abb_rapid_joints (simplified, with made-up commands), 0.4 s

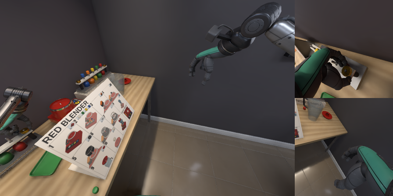R joints 86 61 -57 110 77 -84 31, 498 -218 366, -1 1 -100, 97 26 -1, 63, tips 15 7 125, 24 85 125, 6 85 125, -10 40 66, -22 39 59. L joints 35 51 -7 63 10 -109 102, 407 653 112, 1 0 -100, 61 -79 1, 36, tips 15 -22 124, 24 -73 125, 6 -72 125, -10 -40 66, -22 -39 59. Torso joints 319. Base. Head 0 36. Camera 112 0 567, 77 0 -63, 0 -100 0
T_ROB_R: MoveAbsJ [86.0,61.3,-57.5,110.4,76.8,-84.4,31.4], v10, fine, tool0;
T_ROB_R: g_MoveTo 62.7;
T_ROB_R: Set_thumb [14.9,7.5,124.6];
T_ROB_R: Set_index [23.9,85.3,125.2];
T_ROB_R: Set_middle [6.2,85.1,124.8];
T_ROB_R: Set_ring [-10.2,39.9,65.9];
T_ROB_R: Set_little [-21.7,38.7,59.5];
T_ROB_L: MoveAbsJ [34.9,50.9,-6.7,62.9,10.2,-108.9,101.7], v10, fine, tool0;
T_ROB_L: g_MoveTo 36.0;
T_ROB_L: Set_thumb [15.4,-21.6,123.9];
T_ROB_L: Set_index [24.2,-72.8,124.9];
T_ROB_L: Set_middle [6.2,-72.3,125.2];
T_ROB_L: Set_ring [-9.9,-40.3,66.0];
T_ROB_L: Set_little [-21.6,-38.8,59.4];
Set_torso [319.2];
Set_base [0.0,0.0,0.0];
Set_head [0.0,36.0];

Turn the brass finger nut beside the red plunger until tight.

T_ROB_R: g_MoveTo 62.9;
T_ROB_R: Set_thumb [15.0,7.2,124.6];
T_ROB_R: Set_index [23.9,85.1,125.2];
T_ROB_R: Set_middle [6.3,85.2,124.8];
T_ROB_R: Set_little [-21.4,38.6,59.5];
T_ROB_L: MoveAbsJ [34.6,51.0,-6.6,63.2,10.3,-108.8,101.6], v10, fine, tool0;
T_ROB_L: g_MoveTo 26.9;
T_ROB_L: Set_thumb [15.4,-25.6,123.9];
T_ROB_L: Set_index [23.3,-65.3,124.9];
T_ROB_L: Set_middle [6.2,-67.3,125.2];
T_ROB_L: Set_ring [-10.0,-40.5,65.7];
T_ROB_L: Set_little [-21.5,-39.2,59.3];
Set_base [-0.1,-0.1,0.0];
Set_head [-0.2,35.9];
